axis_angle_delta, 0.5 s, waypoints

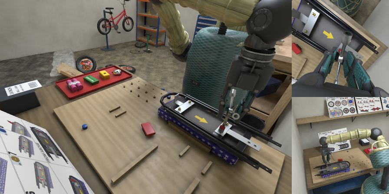R 572 331 154, 0 0 -100, -37 93 0, 30. Camera 978 428 415, -55 -62 -56, -77 64 5

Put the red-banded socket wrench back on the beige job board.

position: 0.0 -0.1 1.6; rotation: 0.10 0.60 0.79 0.1; gripper: 3.4
